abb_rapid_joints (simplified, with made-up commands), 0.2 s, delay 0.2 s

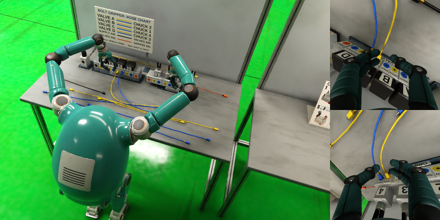R joints 142 74 -96 84 102 -107 -29, 558 -326 127, -5 -28 -96, 40 87 -28, 22, tips 0 -20 146, 12 19 146, -12 19 146. L joints 128 71 -75 86 113 -86 -24, 585 167 112, 7 -29 -95, -32 90 -30, 22, tips 0 20 145, 12 -19 146, -12 -19 146. Torso joints 321. Base. Camera -753 -521 1293, 67 14 -73, 28 -95 8
T_ROB_R: MoveAbsJ [142.5,73.6,-96.0,84.5,101.5,-107.0,-28.7], v10, fine, tool0;
T_ROB_R: g_MoveTo 22.2;
T_ROB_R: Set_thumb [0.0,-20.1,145.7];
T_ROB_R: Set_index [11.5,19.1,146.2];
T_ROB_R: Set_middle [-11.5,19.4,146.4];
T_ROB_L: MoveAbsJ [127.9,70.9,-75.0,86.4,113.3,-85.8,-24.3], v10, fine, tool0;
T_ROB_L: g_MoveTo 22.5;
T_ROB_L: Set_thumb [0.0,20.4,145.1];
T_ROB_L: Set_index [11.5,-19.2,146.1];
T_ROB_L: Set_middle [-11.5,-19.1,146.4];
Set_torso [321.4];
Set_base [0.0,0.0,0.0];

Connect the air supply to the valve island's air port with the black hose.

T_ROB_R: MoveAbsJ [144.9,73.5,-93.6,89.6,108.7,-108.7,-5.0], v150, fine, tool0;
T_ROB_R: g_MoveTo 22.4;
T_ROB_R: Set_thumb [0.0,-20.8,145.0];
T_ROB_R: Set_index [11.5,19.2,146.1];
T_ROB_R: Set_middle [-11.5,19.3,146.4];
T_ROB_L: MoveAbsJ [132.0,74.6,-76.6,90.8,113.2,-89.2,-9.3], v100, fine, tool0;
T_ROB_L: g_MoveTo 22.3;
T_ROB_L: Set_thumb [0.0,20.2,145.1];
T_ROB_L: Set_index [11.5,-19.3,146.0];
T_ROB_L: Set_middle [-11.5,-19.0,146.4];
Set_base [0.1,0.0,0.0];
